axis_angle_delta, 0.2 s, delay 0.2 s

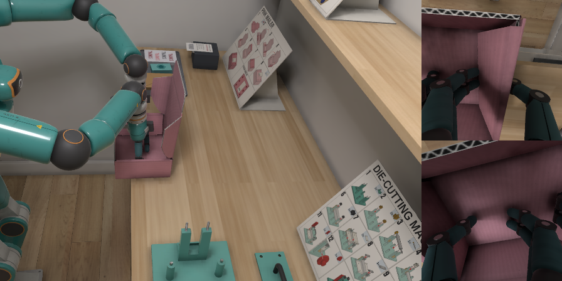R 520 -14 840, 13 1 -99, 12 99 2, 52, tips 0 -35 145, 12 35 146, -12 34 146. L 508 128 844, 5 -1 -100, -4 100 -1, 37, tips 0 25 145, 12 -29 146, -12 -29 146. Base. Camera 470 -1025 1723, 20 76 -62, 98 -15 13

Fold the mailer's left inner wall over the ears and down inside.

right position: -0.1 0.0 -1.4; rotation: -0.26 0.70 0.67 0.3; gripper: 6.0; thumb: 0.0 -0.2 0.1; index: 0.0 1.2 0.3; middle: 0.0 0.0 0.0
left position: 0.1 -0.1 -0.3; rotation: -0.94 0.21 -0.28 0.2; gripper: 1.7; thumb: 0.0 -1.2 -0.3; index: 0.0 0.7 -0.1; middle: 0.0 0.8 -0.1
base: 0.0 0.0 0.0
